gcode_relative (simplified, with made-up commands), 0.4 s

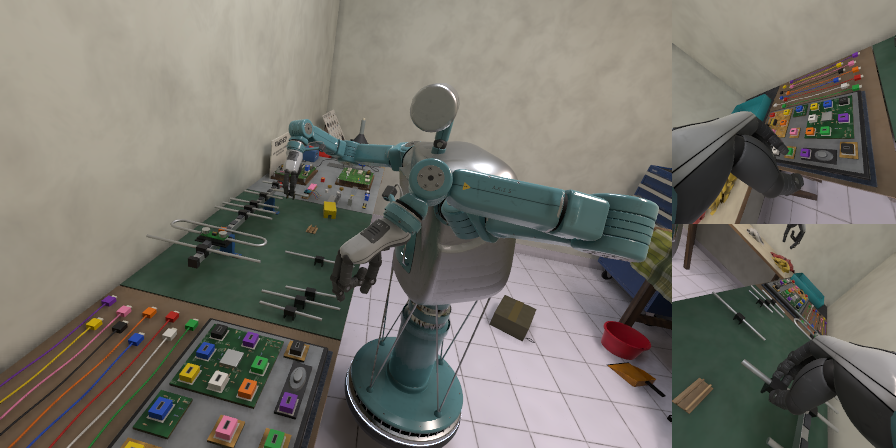R 528 -188 931, 1 1 -100, 25 97 1, 12, tips 15 33 124, 24 60 126, 7 61 125. L 385 471 1017, 0 0 -100, -86 -50 0, 21, tips 15 -22 124, 15 -72 125, 7 -43 74. Base. Camera 490 955 1376, -11 -89 -44, -99 5 14

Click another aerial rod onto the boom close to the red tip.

T1 G91 G1 X41.6 Y-80.9 Z-1.8 A0.1 B0.0 C0.3 S0.0
T2 G91 G1 X0.0 Y0.0 Z0.0 A0.0 B0.0 C0.0 S20.6
